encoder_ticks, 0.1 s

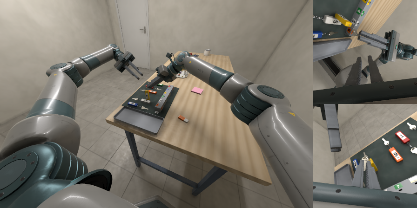R joints 92 -15 -83 48 -58 61 -1, 618 374 126, -18 72 -67, 77 -33 -55, 7. L joints 94 62 -89 58 158 -107 50, 584 424 199, -21 -91 -36, 70 -40 59, 20. Torso joints 537. Camera 130 46 468, 66 38 -64, 50 -87 0
3099,1878,1099,2589,1384,2739,2042,7,3120,2751,1039,2710,3849,826,2612,20,537

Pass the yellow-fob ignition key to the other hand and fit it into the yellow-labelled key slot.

3096,1909,1116,2636,1420,2715,2157,0,3091,2740,1045,2689,3902,825,2631,20,537
